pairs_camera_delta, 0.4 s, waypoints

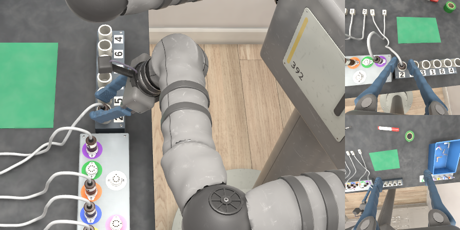R -313 -343 1042, -7 47 88, -9 -88 46, 124. L -141 -18 1145, -62 28 73, 16 -87 47, 31. Camera 1097, 6 -47 -88

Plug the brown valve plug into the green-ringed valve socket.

R: position x=+0 y=+0 z=+0 | L: position x=+0 y=+0 z=+0 grip=-31
